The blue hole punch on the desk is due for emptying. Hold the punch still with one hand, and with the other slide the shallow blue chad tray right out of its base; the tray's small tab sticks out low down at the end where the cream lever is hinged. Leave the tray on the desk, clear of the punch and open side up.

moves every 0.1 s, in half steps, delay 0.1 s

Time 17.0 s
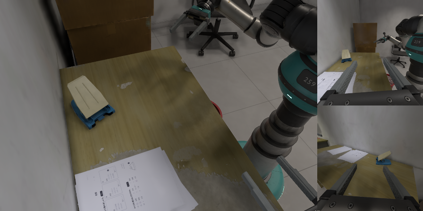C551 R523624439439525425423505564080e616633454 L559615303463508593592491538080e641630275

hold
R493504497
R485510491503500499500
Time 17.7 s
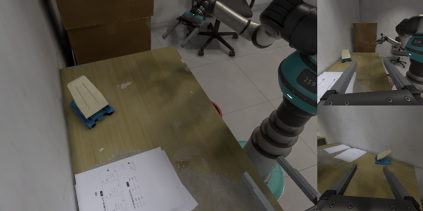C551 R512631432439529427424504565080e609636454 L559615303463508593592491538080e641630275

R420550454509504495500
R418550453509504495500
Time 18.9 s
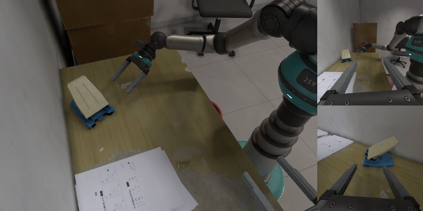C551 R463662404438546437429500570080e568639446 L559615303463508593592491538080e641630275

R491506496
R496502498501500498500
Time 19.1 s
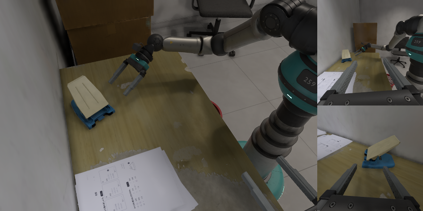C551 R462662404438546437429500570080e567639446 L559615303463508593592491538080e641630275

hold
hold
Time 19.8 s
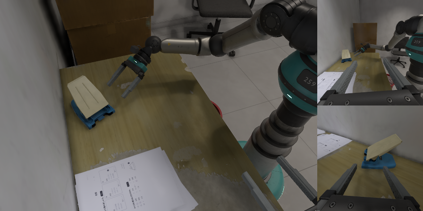C551 R459665401438547437429500570080e562639442 L559615303463508593592492538080e641630275

R451540453
R461530460
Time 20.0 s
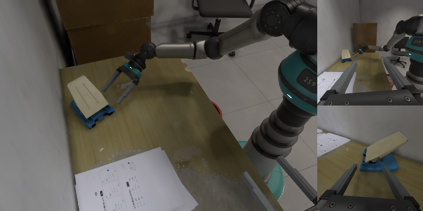C551 R454669397438547437429500570080e559640439 L559615303463508593592492538080e641630275

R475518473
R485510484
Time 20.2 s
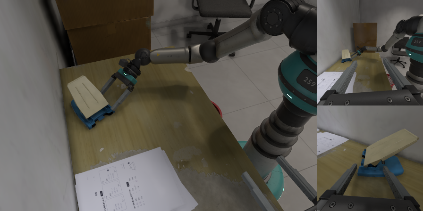C551 R450673393438547437429501570080e554639434 L559615303463508593592492538080e641630275

hold
hold
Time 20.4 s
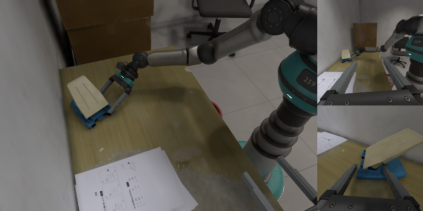C551 R448673391438547437429500570080e552639432 L560615303463508593592492538080e641630275

R502506501
R502506501500500500460
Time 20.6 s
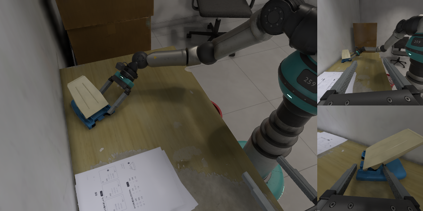C551 R448673391438547437429500570080e552639432 L559615303463508593592492538080e641630275

R503506499501500498460
R503506499501500498460
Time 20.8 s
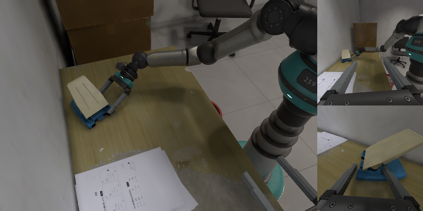C551 R448673391437546437429499571080e552639432 L560615303463508593592492538080e641630275

hold
hold
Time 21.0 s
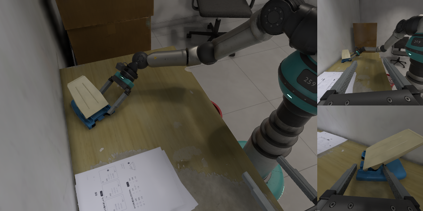C551 R448673391437546438429499571080e553639432 L560615303463508593592492538080e641630275

hold
hold
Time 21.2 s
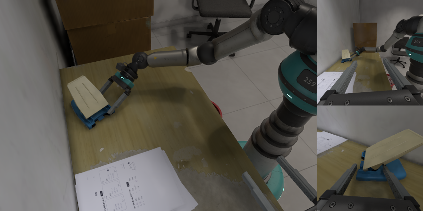C551 R448674390437546438429499571080e553639432 L559615303463508593592492538080e641630275

R502504501499500497460
R502504501499500497460
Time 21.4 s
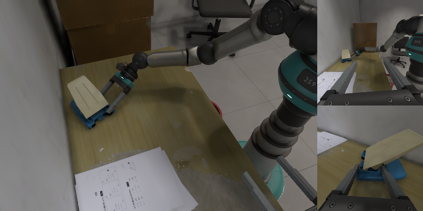C551 R448673391437546438429499571061e553639432 L559615303463508593592492538080e641630275

R502504501499500497490
R502504501499500497490
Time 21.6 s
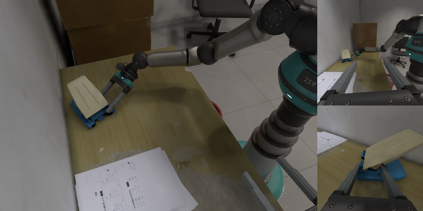C551 R448673390437546438429499571061e553639432 L559615303463508593592492538080e641630275

R502504501499500497490
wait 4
R502496501
R504488502
R512480508
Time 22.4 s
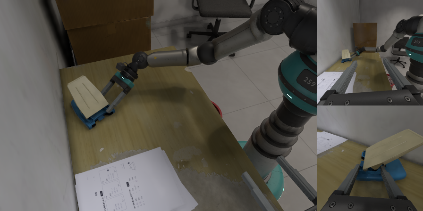C551 R448673391437547438429499571061e553639432 L559615303463508593592491538080e641630275

R524478515e526506521 L499500502500500500497
R545478527500504504500e553516533 L497504512496500498500
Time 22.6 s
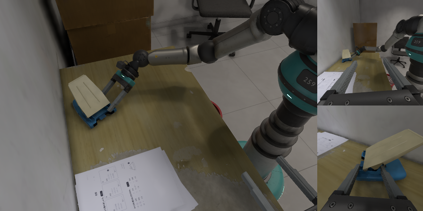C551 R451672392439548438429501571061e555639435 L559615303463508593592491538077e640630275

R567480536500506504500e576518544 L491510524492500498493
R583486539498506504500 L482520549484500497500
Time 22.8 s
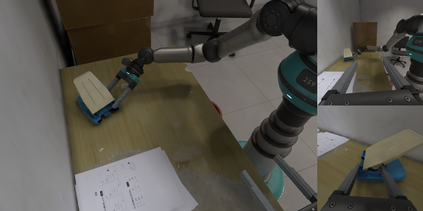C551 R458670396437548439431500572061e563641440 L558616305463511592592492538070e640630275

R591490536498508504500 L471528568477498492491
R596496531499508502500 L465538581474498490500
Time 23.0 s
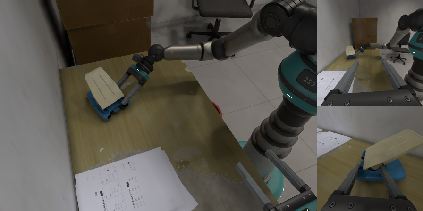C551 R465670399436548440432501574061e568642442 L556618310463517591592492538066e639630275

R597494528500508504500 L465544585473498492492
R597494519500508504500 L464548587471498491500
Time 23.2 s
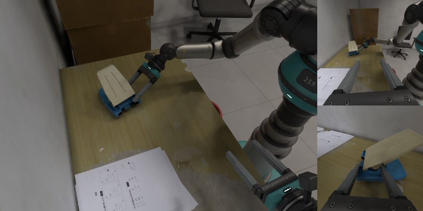C551 R476670402434548443435501576061e580643446 L552623319464528589591493540057e637630276

R600494509498508504500e613504495 L465552585471498491491
R599494500498508504500 L464554582471498491500
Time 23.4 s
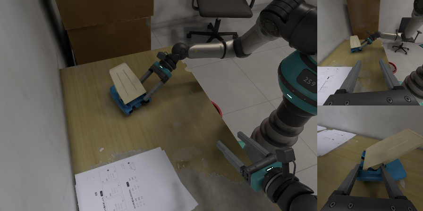C551 R486669403432548445437500578061e591643448 L548628329464538585591494541049e633631277

R599496491501508503500 L465556581472496489491
R598496479501510503500 L467560580472496489500
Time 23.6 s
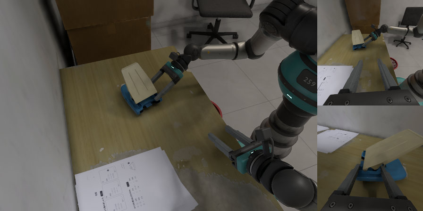C551 R500670403430548448441501581061e609643445 L543636340465551579590495543036e625631279

R590496473498510504500 L471558572474498490500
R554496479e560482484 L482536543483498494500
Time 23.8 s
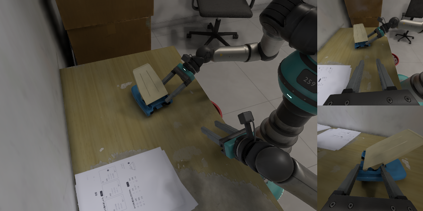C551 R508670401428548450444501583061e615642443 L540641347467558574590496544036e621632281

R518496491e513480519 L494512513
R504496495e498482528 L498504504498500499496
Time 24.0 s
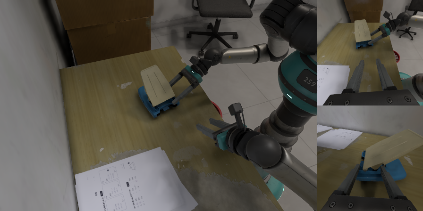C551 R512670399427548451445501583061e623641440 L539644350467562571589496545036e617632284

R532496479501504503500 L487526527489498495500
R566496458502508505500 L476552555477498492500
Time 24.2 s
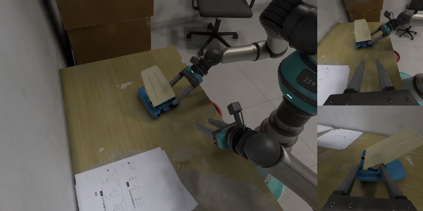C551 R515670397427548452445501584061e625639441 L537646353468565569589496545032e614632285

R575500444500508504500 L475564563470498488500
R566506445501506503500e570478431 L475566559468496487500
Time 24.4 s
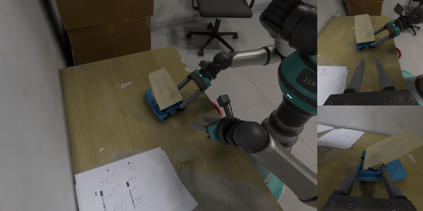C551 R522670393425547454448500585061e631638436 L535652358470571563589497546032e611632288

R544510457501504503500e543480460 L477564549470496488500
R526512472e519486487 L482558538472496489500
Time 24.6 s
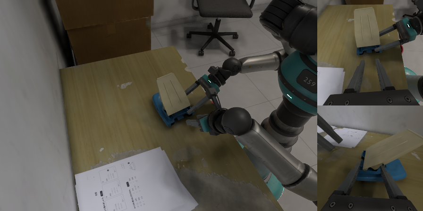C551 R528671387424548456450500586061e639636428 L532659364473580554588498547032e603632294

R510514487499500502500e503494504 L487548527476496489500
R502514496e497498507 L492536518482498492500
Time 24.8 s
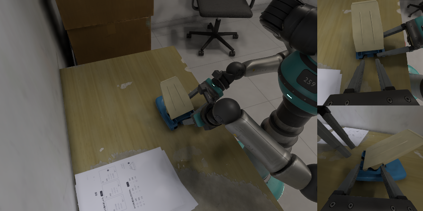C551 R530673385424547456450500587061e641634426 L530666368476587544587499549032e596630301

R500508500e497500505 L496522509489498495500
R502506501500500500500e499500502 L498510504495498497500
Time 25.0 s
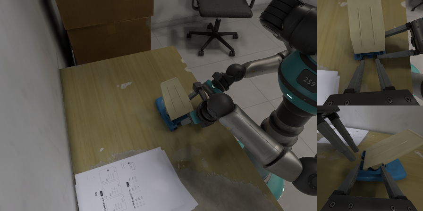C551 R530674385423546456450499587061e641634427 L530669369478589539587500550032e594630304

Re500502500 L500504500
hold
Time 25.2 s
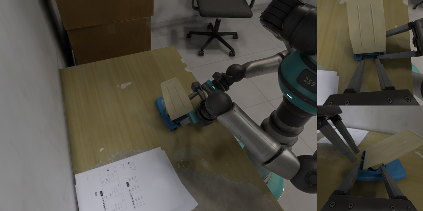C551 R530674385423546456450499587061e641634427 L530669369478590538587500550032e593630304

hold
L500500500
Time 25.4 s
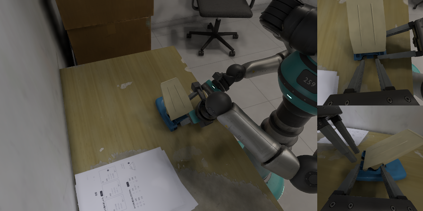C551 R530674385423546456450499587061e641634427 L530669369478590538587500550032e593630304

hold
R502504501
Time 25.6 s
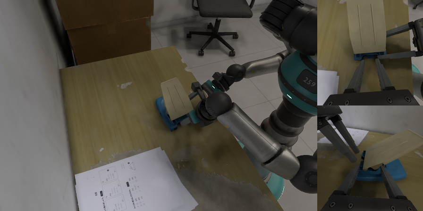C551 R530674385423546456450499587061e641634427 L530669369478590538587500550032e593630304

hold
hold
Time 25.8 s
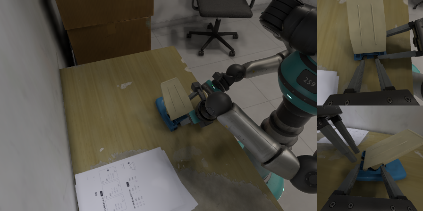C551 R530674385423546456450499587061e641634427 L530669369478590538587500550032e593630304

hold
hold
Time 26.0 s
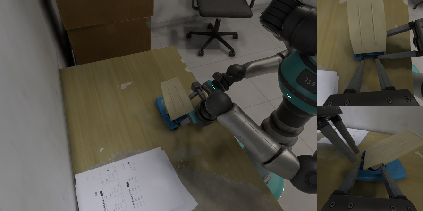C551 R530674385423546456450499587061e641634427 L530669369478590538587500550032e593630304

hold
hold
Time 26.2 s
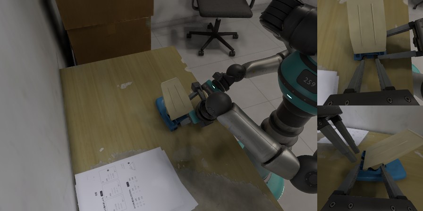C551 R530674385423546456450499587061e641634427 L530669369478590539587500550032e593630304

hold
hold
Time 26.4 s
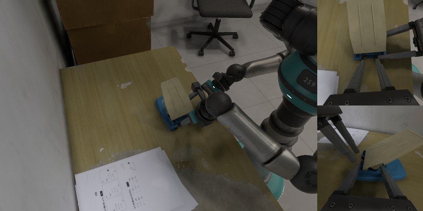C551 R530674385423546456450499587061e641634427 L530669369478590539587500550032e593630304

hold
hold
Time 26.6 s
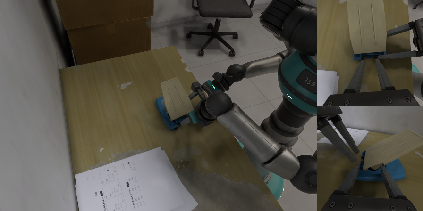C551 R530674385423546456450499587061e641634427 L530669369478590539587500550032e593630304

hold
hold
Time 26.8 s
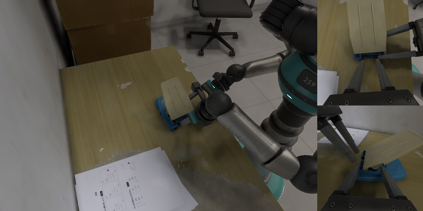C551 R530674385423546456450499587061e641634427 L530669369478590539587500550032e593630304

hold
hold
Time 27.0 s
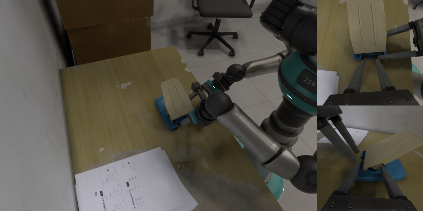C551 R530674385423546456450499587061e641634427 L530669369478590539587500550032e593630304

hold
hold
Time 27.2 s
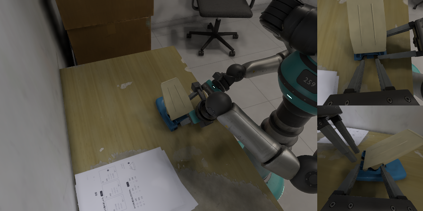C551 R530674385423546456450499587061e641634427 L530669369478590539587500550032e593630304

hold
hold
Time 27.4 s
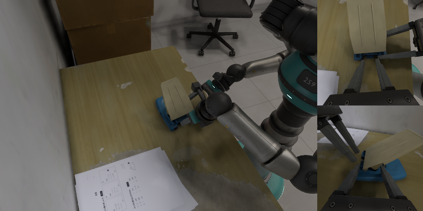C551 R530674385423546456450499587061e641634427 L530669369478590539587500550032e593630304

hold
hold
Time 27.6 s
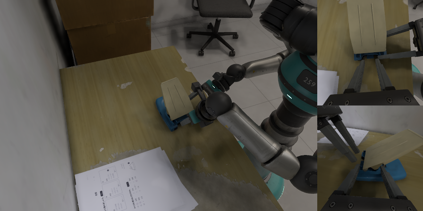C551 R530674385423546456450499587061e641634427 L530669369478590539587500550032e593630304

hold
hold
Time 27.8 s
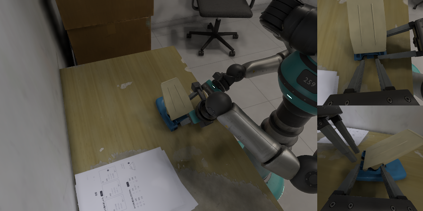C551 R530674385423546456450499587061e641634427 L530669369478590539587500550032e593630304

hold
hold
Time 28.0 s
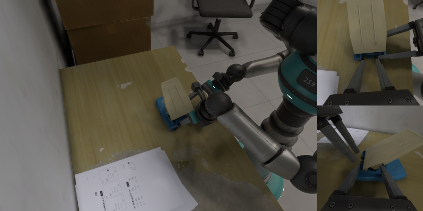C551 R530674385423546456450499587061e641634427 L530669369478590539587500550032e593630304

hold
hold
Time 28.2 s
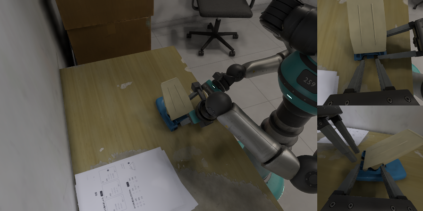C551 R530674385423546456450499587061e641634427 L530669369478590539587500550032e593630304

hold
hold
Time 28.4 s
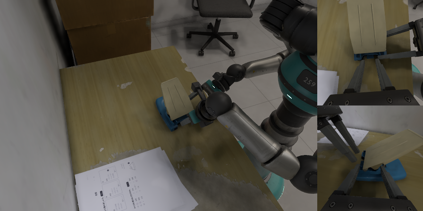C551 R530674385423546456450499587061e641634427 L530669369478590539587500550032e593630304

hold
hold
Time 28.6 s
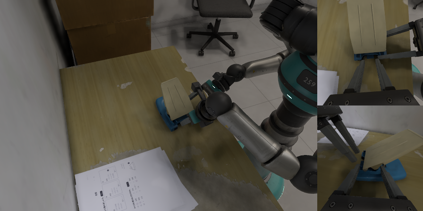C551 R530674385423546456450499587061e641634427 L530669369478590539587500550032e593630304

hold
hold
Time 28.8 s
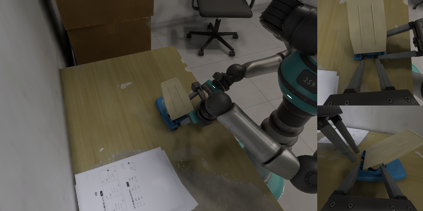C551 R530674385423546456450499587061e641634427 L530669369478590539587500550032e593630304

hold
hold
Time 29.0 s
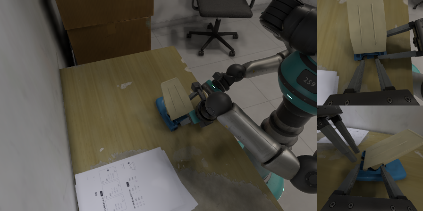C551 R530674385423546456450499587061e641634427 L530669369478590539587500550032e593630304

hold
hold
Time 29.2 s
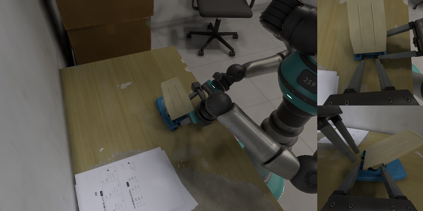C551 R530674385423546456450499587061e641634427 L530669369478590539587500550032e593630304

hold
hold
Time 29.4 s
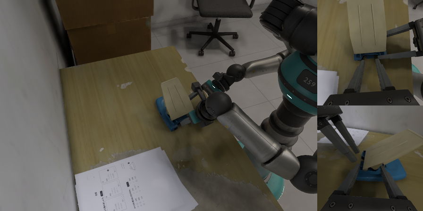C551 R530674385423546456450499587061e641634427 L530669369478590539587500550032e593630304

hold
hold
